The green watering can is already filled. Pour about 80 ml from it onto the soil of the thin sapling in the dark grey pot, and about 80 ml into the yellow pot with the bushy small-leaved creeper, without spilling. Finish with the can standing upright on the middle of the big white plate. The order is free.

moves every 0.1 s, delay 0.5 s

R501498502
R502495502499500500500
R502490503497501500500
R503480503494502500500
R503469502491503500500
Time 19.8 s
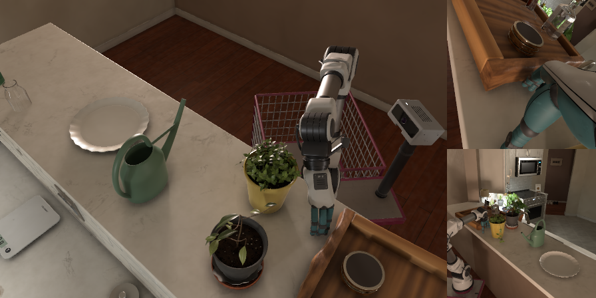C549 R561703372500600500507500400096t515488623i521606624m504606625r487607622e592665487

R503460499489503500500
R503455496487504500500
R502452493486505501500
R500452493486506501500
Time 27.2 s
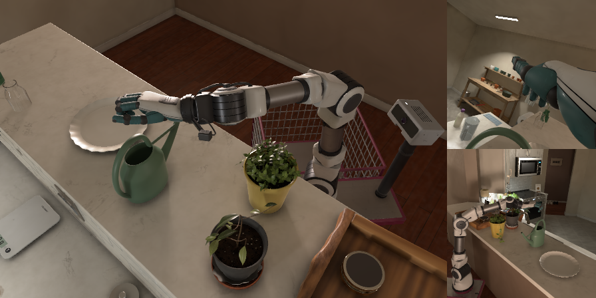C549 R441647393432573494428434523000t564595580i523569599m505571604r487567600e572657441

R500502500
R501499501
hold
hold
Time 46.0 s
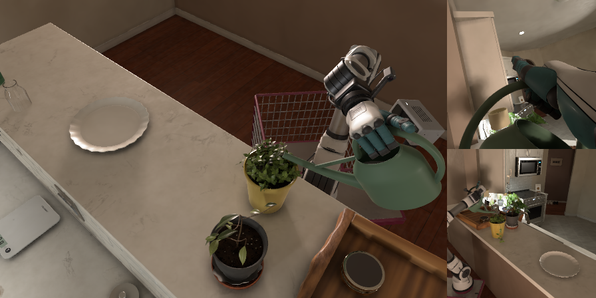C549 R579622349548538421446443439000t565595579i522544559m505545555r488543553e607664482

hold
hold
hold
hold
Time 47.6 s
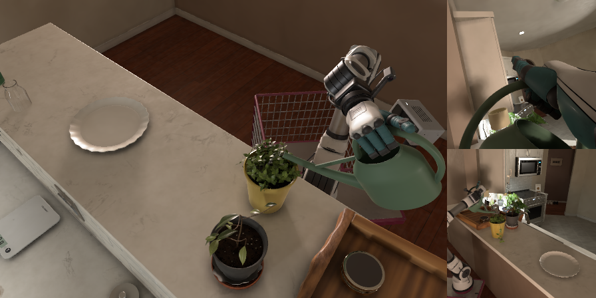C549 R579622349549538421446443439000t565595579i522544559m505545555r488543553e607664482

hold
hold
hold
hold
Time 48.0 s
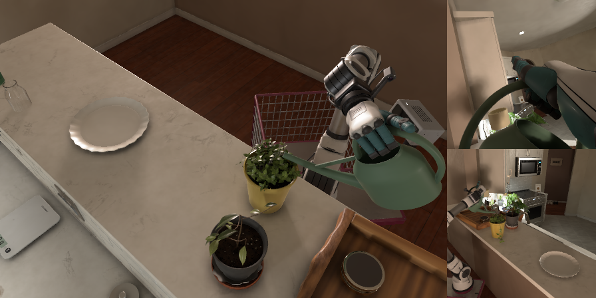C549 R579622349549538421446443439000t565595579i522544559m505545555r488543553e607664482

hold
hold
hold
hold
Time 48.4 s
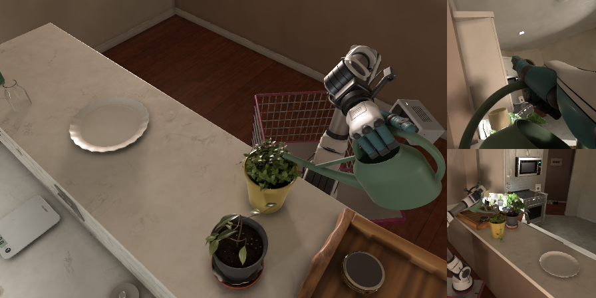C549 R579622349549538421446443439000t565595579i522544559m505545555r488543553e607664482

hold
hold
R502499502501500500500
R505505500503500503500
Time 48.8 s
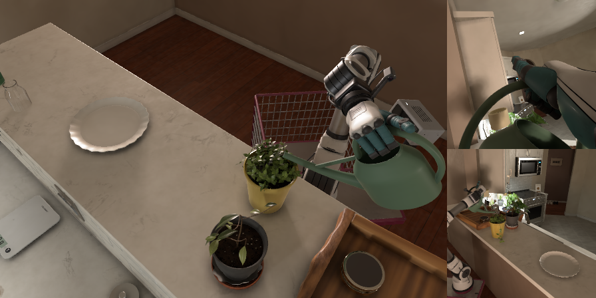C549 R579622349549538421446443439000t565595579i522544559m505545555r488543553e607664482

R509511497504500507500e506501498
R512516496506500510500e508500497
R514517495507500512500e508500496
R512513496507500512500e506500496
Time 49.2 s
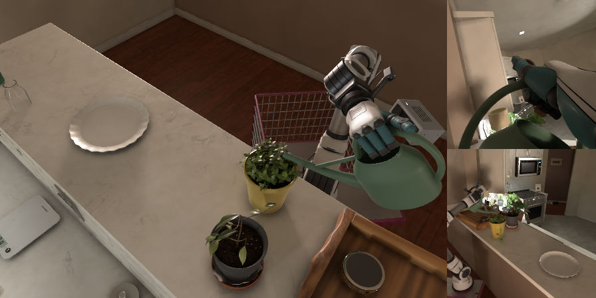C549 R579622349548539422446443438000t565595579i522544559m505545555r488543553e607664482

R509508497506500510500e504499495
R505503494502499509500e498498495
R504500489497497509500e490496496
R502499483494495510500e481494494
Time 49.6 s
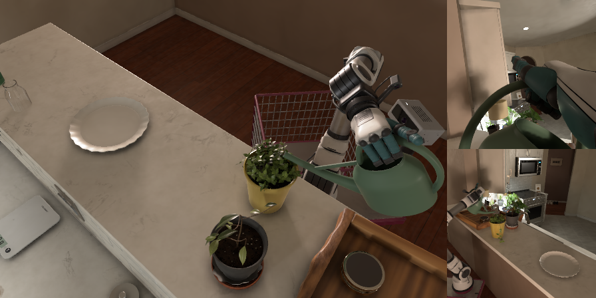C549 R583629347543550424453441434000t565595579i522544559m505545555r488543553e610665481

R500498479494494511500
R497499473496493513500
R493500469499492512500
R484502471499492503500i501501497
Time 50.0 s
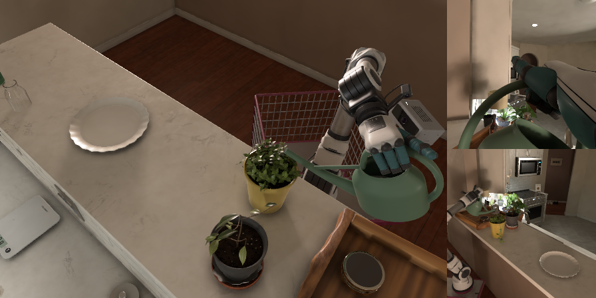C549 R585632344536557426463436433000t565595579i522544559m505545554r488543553e609664479

R477504476499491494500
R477504482498492489500
R480504484497493488500
R485503487497495489500
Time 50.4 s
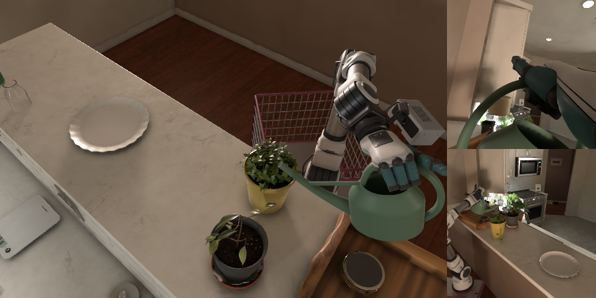C549 R583633332534559426481427434000t565595579i522544559m505545554r488543553e598660472

R488503489498496492500
R492501493499497494500
R495499497499498496500
R498499499
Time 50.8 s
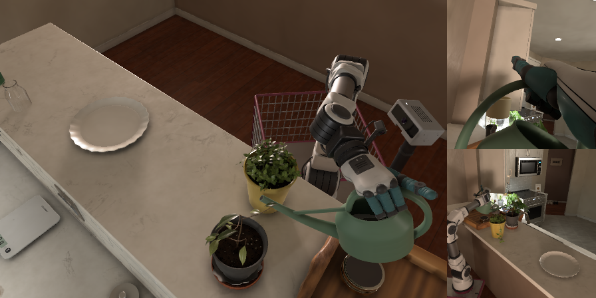C549 R575635323548551429480428434000t565595579i523544558m505545554r488543553e590657461

hold
hold
hold
R501495500500500498500
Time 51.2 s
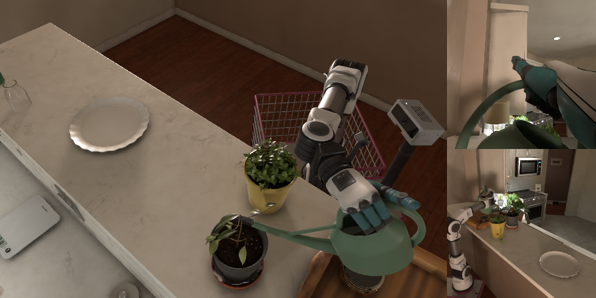C549 R570636319557544430476428435000t565595579i523544558m505545554r488543553e588656455

R499492499500500496500
R497489498500500494500
R495487500499500492500
R493487501499500491500
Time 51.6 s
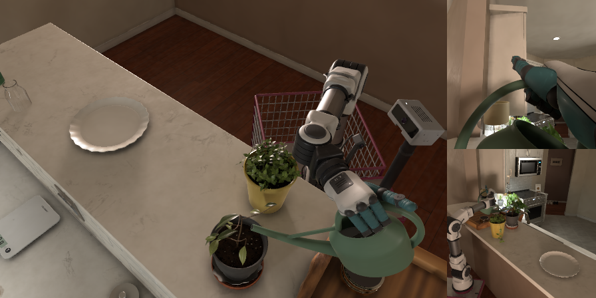C549 R570636319557544430476428435000t565595579i523544558m505545554r488543553e588656455

R491487503499500490500
R491489503499501492500
R493490503499501493500
R497493502500500496500
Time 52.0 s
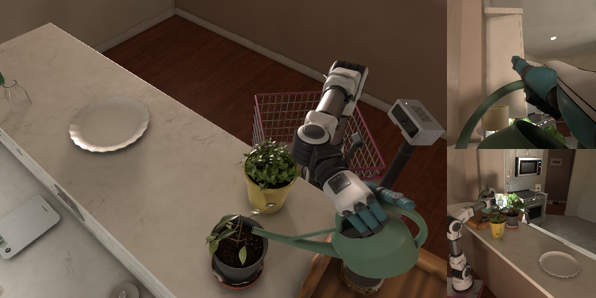C549 R568632318561537430469430436000t565595579i523544558m505545554r488543553e587656453

R500496502
hold
hold
hold
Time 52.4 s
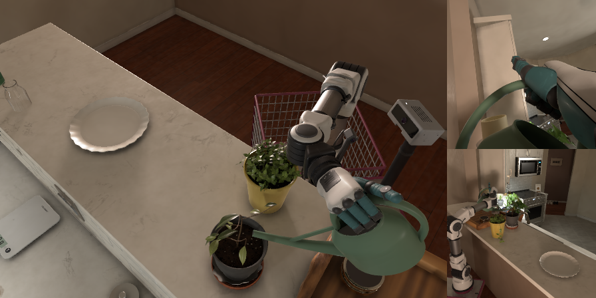C549 R565629318564529429461432438000t565595579i523544558m505545554r488543553e587656452

hold
hold
hold
hold
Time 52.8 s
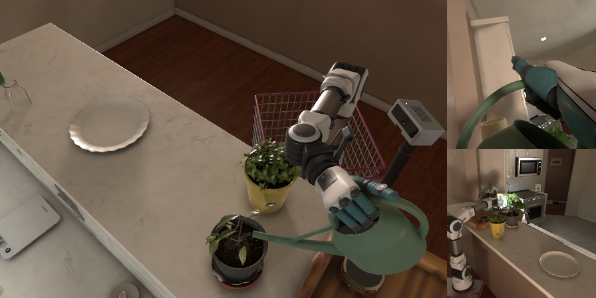C549 R565628318564529429461433437000t565595579i523544558m505545554r488543553e587656452

hold
hold
hold
hold
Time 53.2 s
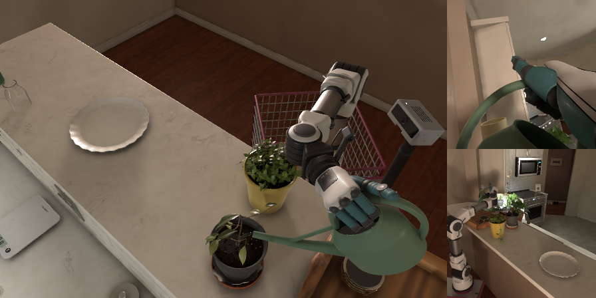C549 R565628318564529429461433437000t565595579i523544558m505545554r488543553e587656452

hold
hold
hold
hold
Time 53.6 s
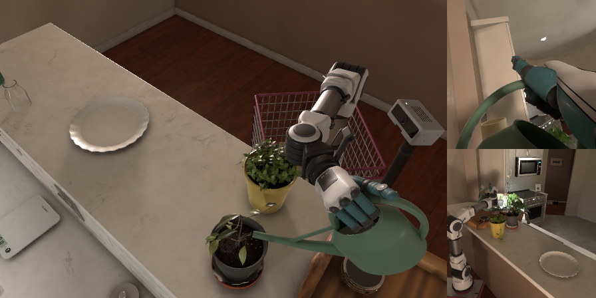C549 R565628318564529429461433437000t565595579i523544558m505545554r488543553e587656452

hold
hold
hold
hold
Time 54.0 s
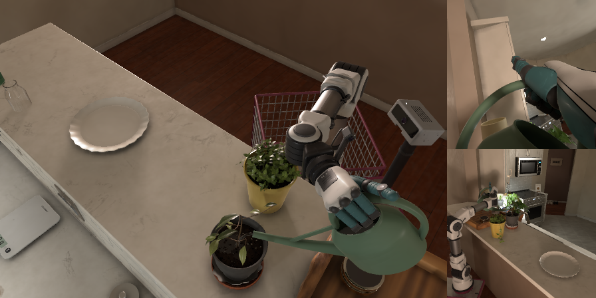C549 R565628318564529429461433437000t565595579i523544558m505545554r488543553e587656452

hold
hold
hold
hold
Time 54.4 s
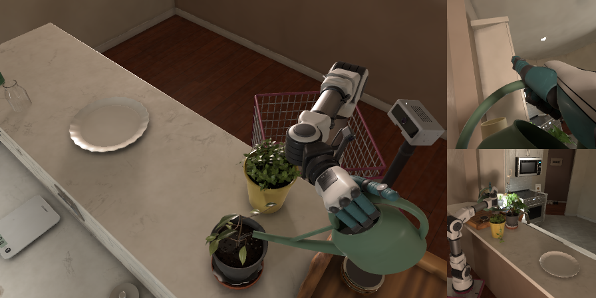C549 R565628318564529429461433437000t565595579i523544558m505545554r488543553e587656452

hold
hold
hold
hold
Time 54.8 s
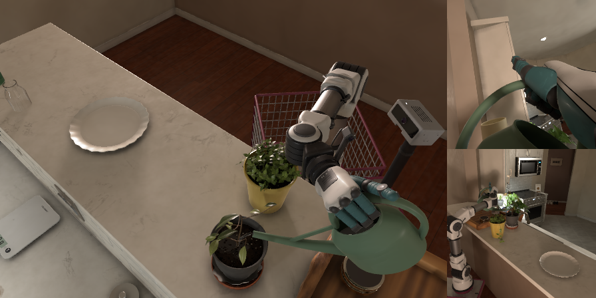C549 R565628318564529429461433437000t565595579i523544558m505545554r488543553e587656452

hold
hold
hold
hold
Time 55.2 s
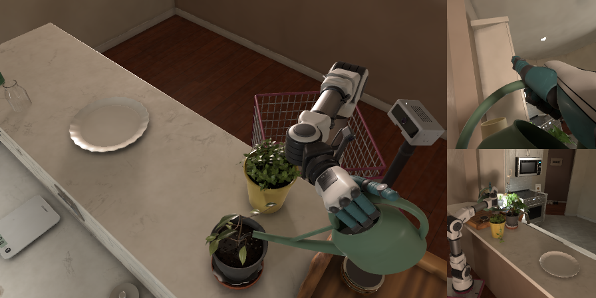C549 R565628318564529429461433437000t565595579i523544558m505545554r488543553e587656452

hold
hold
hold
hold
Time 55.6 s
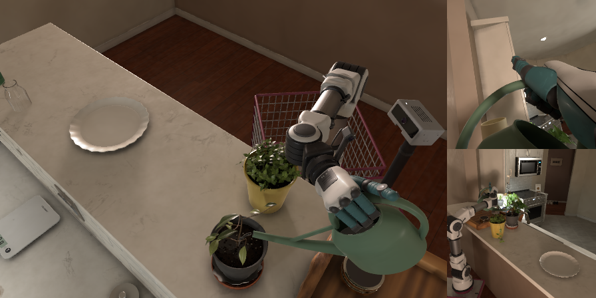C549 R565628318564529429461433437000t565595579i523544558m505545554r488543553e587656452

hold
hold
hold
hold
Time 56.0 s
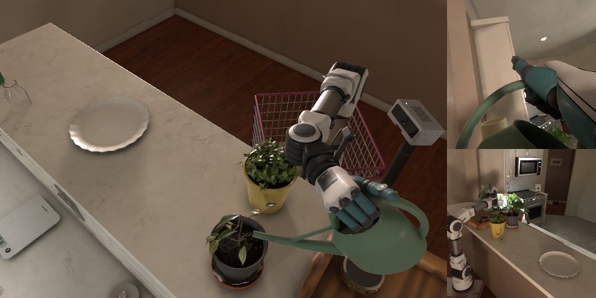C549 R565628318564529429461433437000t565595579i523544558m505545554r488543553e587656452

hold
hold
hold
hold
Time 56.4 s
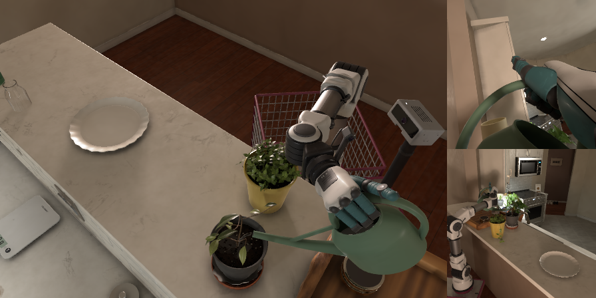C549 R565628318564529429461433437000t565595579i523544558m505545554r488543553e587656452

hold
hold
hold
hold
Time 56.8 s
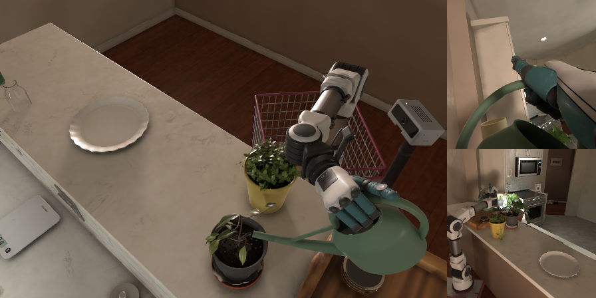C549 R565628318564529429461433437000t565595579i523544558m505545554r488543553e587656452

hold
hold
hold
hold
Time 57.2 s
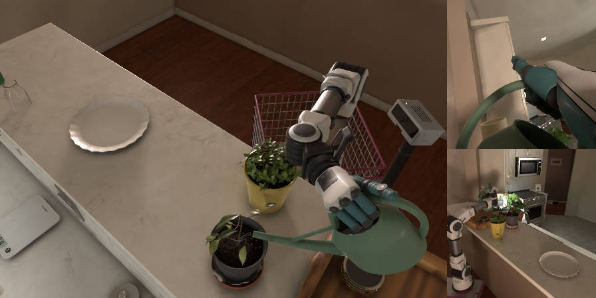C549 R565628318564529429461433437000t565595579i523544558m505545554r488543553e587656452

hold
hold
hold
hold
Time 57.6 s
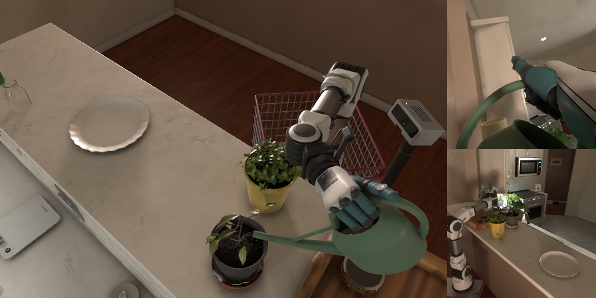C549 R565628318564529429461433437000t565595579i523544558m505545554r488543553e587656452

hold
hold
hold
R506505501501500504500
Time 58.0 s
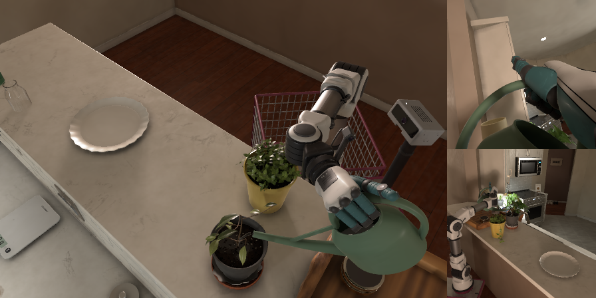C549 R565628318564529429461433437000t565595579i523544558m505545554r488543553e587656452

R511512500501500508500
R516516500502500512500
R516516500503500513500
R514513500503500513500
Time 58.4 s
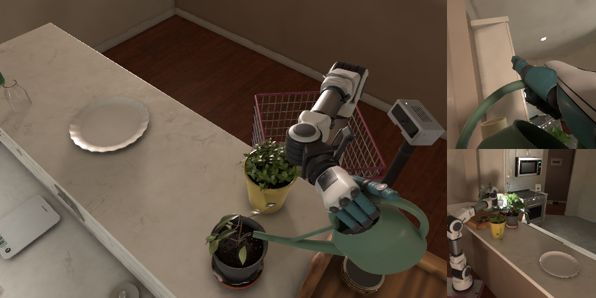C549 R565629318564529429461433437000t565595579i523544558m505545554r488543553e587656452

R510507502502500511500
R504493509501503507500
R498479518501505504500
R494469526500508504500
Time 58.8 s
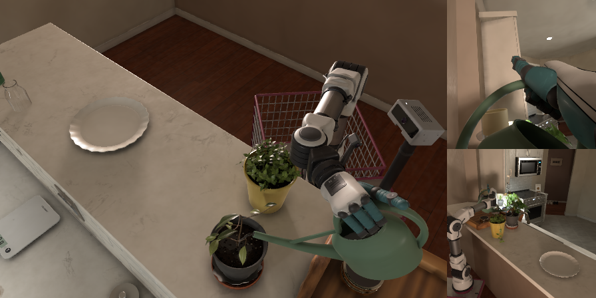C549 R570635318559539430471429436000t565595579i523544558m505545554r488543553e588656454

R491466530500510504500
R488464533501511504500
R484465533501512504500
R480467534501513505500
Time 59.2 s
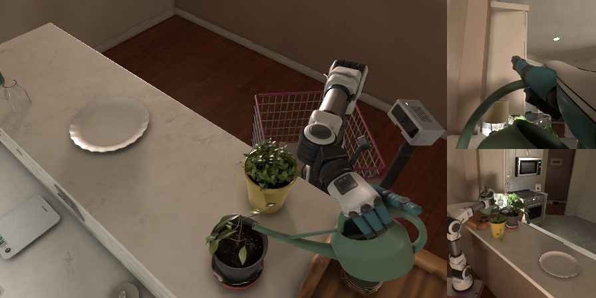C549 R570633321551547428476427436000t565595579i523544558m505545554r488543553e589657457

R477469535501514505500
R473472534502516504500e517502503
R470475533503516504500e517501499
R466480533503517504500e514501497
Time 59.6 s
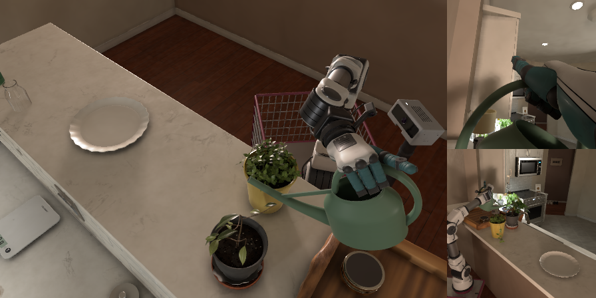C549 R564620334536549421470426440000t565595579i523544558m505544554r488543553e592658465

R462484532503517504500e511500496
R460488531503517504500
R457492530504518504500
R456496529504518503500
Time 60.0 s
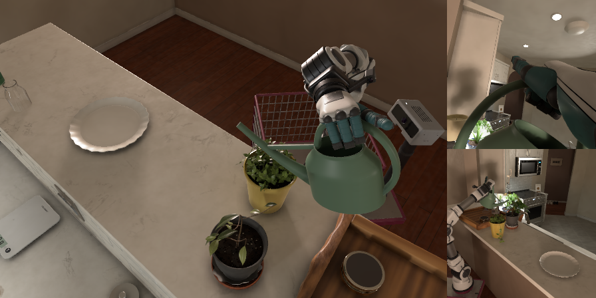C549 R553610346517553417463425445000t565595579i523544558m505544554r488543553e599659467

R457499527504517503500
R456501526504517502500
R455504526504517502500
R456506525504516502500
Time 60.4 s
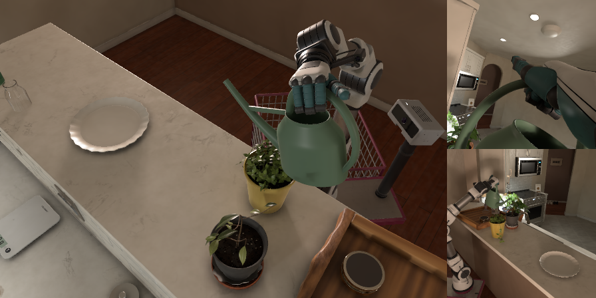C549 R534606358494556417454425452000t565595579i523544558m505545554r488543553e602659465

R455508525504516502500
R456509524504516502500
R456510525504516501500
R457511525504514501500
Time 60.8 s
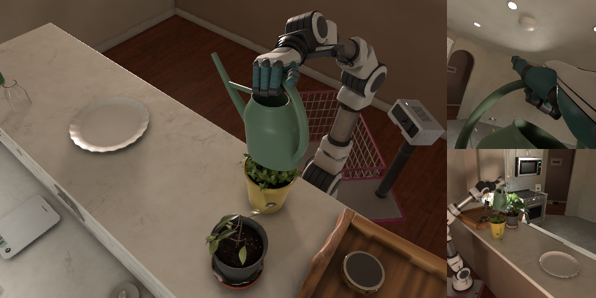C549 R512608370471560425445426462000t565595579i523544558m505544554r488543553e603658462

R457513524504514501500
R457514524503513501500
R457515524503513500500
R457515526504513500500
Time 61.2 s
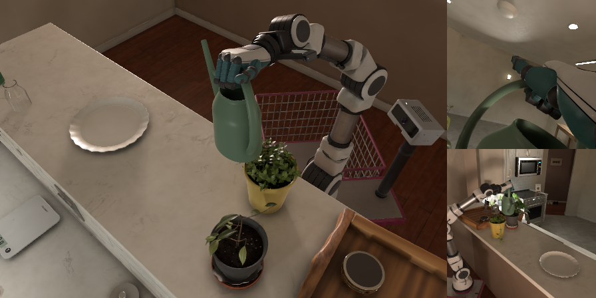C549 R492613380454563437439426471000t565595579i523544558m505544554r488543553e601657458

R458515526504512500500
R457516526504511500500
R457517527503510500500
R459516526503509500500
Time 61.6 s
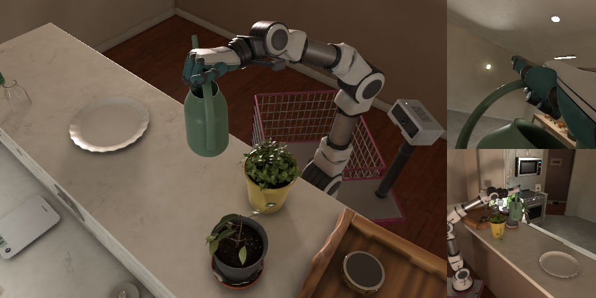C549 R473619390444565449435427480000t565595579i523544558m505544554r488543553e597657453

R459517528503509500500
R460517527503509500500
R459518529503508500500
R460518528503506500500
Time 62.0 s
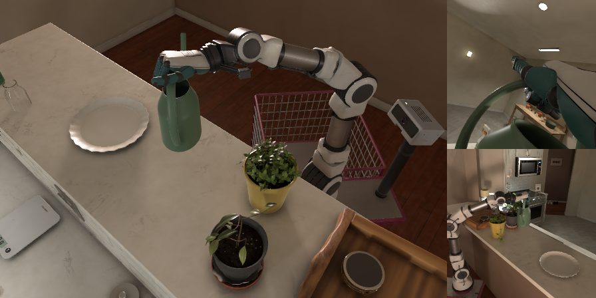C549 R457626399437566459433428486000t565595579i523544558m505544554r488543553e589656449

R460519529502505500500
R460518529502504500500
R459519531502504499500e463507495
R460519531502503499500
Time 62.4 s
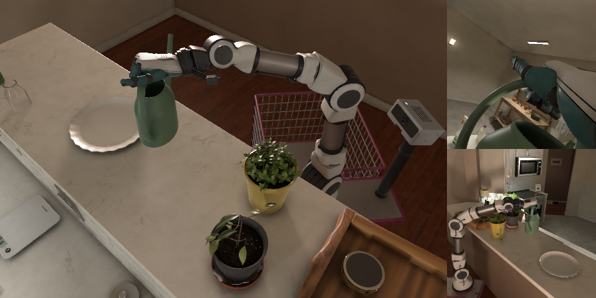C549 R437635412433568471431428492000t565595579i523544558m505544554r488543553e580656443

R461520532502502500500
R463520529502500500500
R463520531
R465521530501498500500
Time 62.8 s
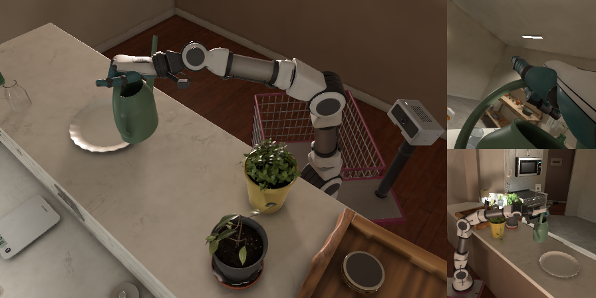C549 R422643422432569475430428494000t565595579i523544558m505544554r488543553e566659440

R467521528
R474519523501498500500
R480517517501498500500
R487513513
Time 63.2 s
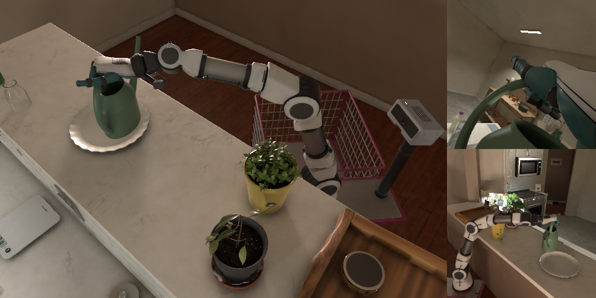C549 R403654436432570478430429493000t565595579i523544558m505544554r488543553e550663441

R493509508
R498504504500500499500
R501500502
hold
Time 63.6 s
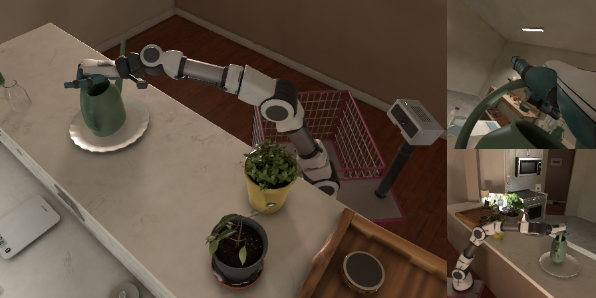C549 R392662445432570476431429490000t565595579i523544558m505544554r488543553e538669446

hold
hold
R502498502
R502499502
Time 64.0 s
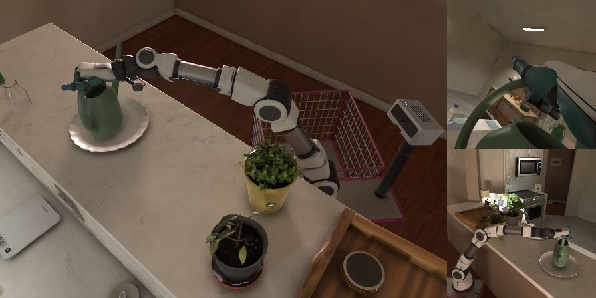C549 R390665446433570476430429490000t565595579i523544558m505544554r488543553e535671448

R502501501
R502503501501500500500
R503503501
R503503502
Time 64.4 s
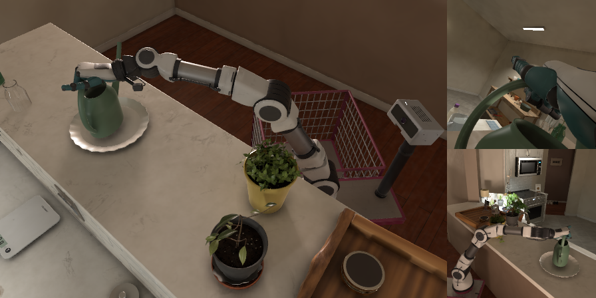C549 R390665446432570476430429490000t565595579i523544558m505544554r488543553e535670447

R502504501
R501504501501500499500
R502504501
R502504502
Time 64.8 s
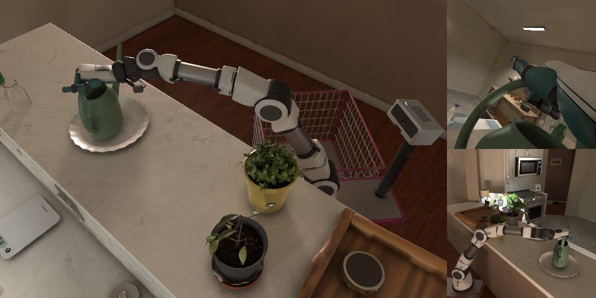C549 R391666445432569476431429490000t565595579i523544558m505544554r488543553e536670448

R502503502501500500500
R502503502
R502503502
R502504502
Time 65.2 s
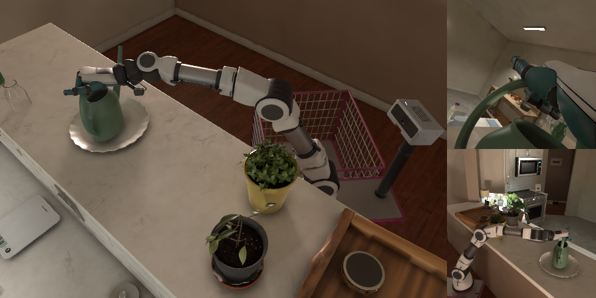C549 R391669445433570476430429490000t565595579i523544558m505544554r488543553e537670448

R501498501
hold
R501496502
hold
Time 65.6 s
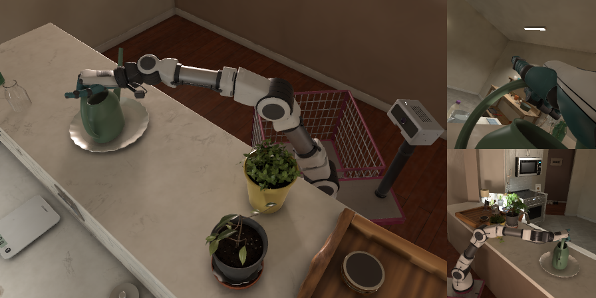C549 R391671445432570477431429489000t565595579i523544558m505545554r488543553e537669448

hold
hold
R502499502500500500500i500501500m500501500r499500500
Ri499501516m500499518r500499518
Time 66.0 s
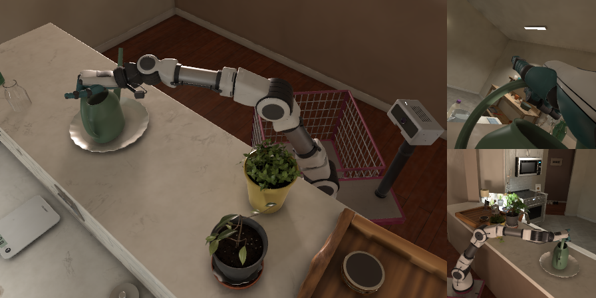C549 R391671445432570477430429489000t565595579i523544558m505545554r488543553e537669448

Ri499517538m500514544r500514542
Ri500532542m500536550r499534548
R501499501m500536535r499536533
Rt499501501
